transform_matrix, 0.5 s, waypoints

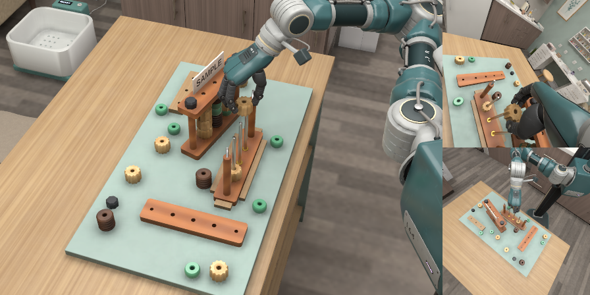R 319 -419 225, 0 -1 -100, 99 13 0, 33, tips 15 21 124, 24 69 126, 6 68 125, -10 43 56, -22 42 51. Base. Camera 553 494 1064, -14 -68 -72, -98 20 0
matrix: -0.130 0.991 -0.003 0.319 0.991 0.130 -0.011 -0.419 -0.010 -0.004 -1.000 0.225; gripper: 0.033; thumb: 0.015 0.021 0.124; index: 0.024 0.069 0.126; middle: 0.006 0.068 0.125; ring: -0.010 0.043 0.056; little: -0.022 0.042 0.051
base: 0.000 0.000 0.000

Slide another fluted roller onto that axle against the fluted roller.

matrix: -0.179 0.984 -0.006 0.350 0.984 0.179 -0.004 -0.376 -0.003 -0.006 -1.000 0.205; gripper: 0.018; thumb: 0.016 0.032 0.122; index: 0.023 0.063 0.125; middle: 0.006 0.062 0.124; little: -0.021 0.042 0.051
